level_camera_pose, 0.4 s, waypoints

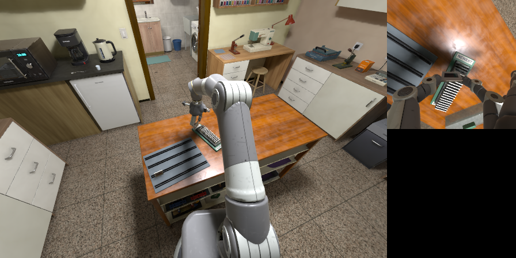R 26 700 722, 3 100 4, 46 -5 89, 45, tips 0 -35 176, 30 126 155, 0 34 178, -30 126 155. Camera 832, 0 73 68, 100 0 0
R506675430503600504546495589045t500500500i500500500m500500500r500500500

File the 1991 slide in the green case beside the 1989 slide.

R512677439504600503575495565030t500507498m500488497r500499501
